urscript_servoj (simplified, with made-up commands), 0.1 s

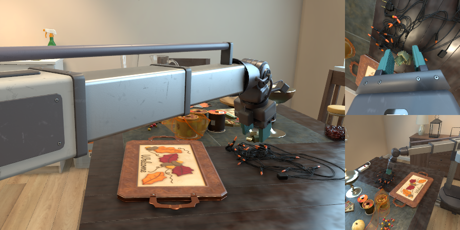R joints 49 192 188 4 -64 10, 622 -641 853, 34 -28 -90, -84 -53 -15, 44. Torso joints 547. Camera -188 -254 1112, 95 -18 -24, -18 -98 2
servoj([0.8567, 0.192, 0.188, 0.0770, -1.1229, 0.1659])
rq_move(135)
set_torso([0.547])

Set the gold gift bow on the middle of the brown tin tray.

servoj([0.8112, 0.177, 0.173, 0.0937, -1.1360, 0.1400])
rq_move(136)
set_torso([0.548])
